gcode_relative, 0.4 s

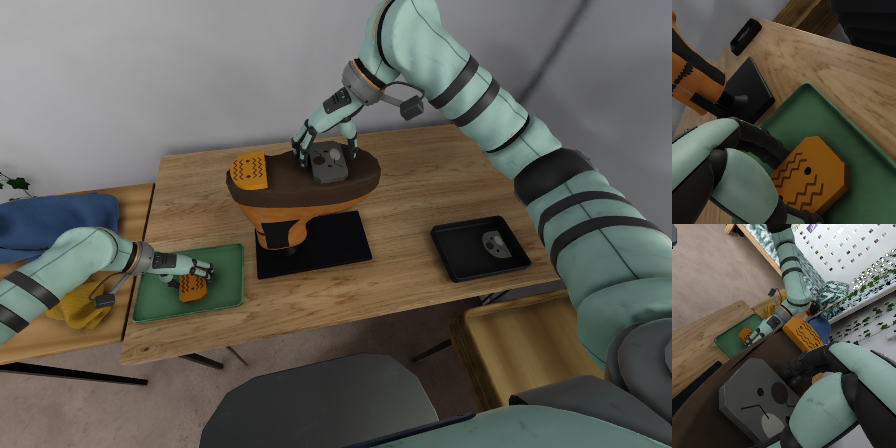R 477 -83 288, 0 0 -100, 0 100 0, 71, tips 13 -3 104, 18 81 105, 3 81 105. L 423 240 18, 0 0 -100, -7 100 0, 54, tips 13 -5 105, 18 -72 106, 4 -71 105. Base. Head -12 50. Camera 130 -15 620, 53 -13 -84, -21 -98 3

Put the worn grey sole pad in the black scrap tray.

T1 G91 G1 X0.0 Y0.0 Z0.0 A0.0 B0.0 C0.0 S56.6
T1 M100 (thumb) -0.1 10.0 0.0
T1 M100 (index) 0.1 -7.6 0.0
T1 M100 (middle) 0.3 -8.4 0.0
T2 G91 G1 X0.0 Y0.0 Z0.0 A0.0 B0.0 C0.0 S36.7
T2 M100 (thumb) 1.9 -20.1 -4.0
T2 M100 (index) -0.9 7.8 -0.9
T2 M100 (middle) -0.1 0.7 -0.7
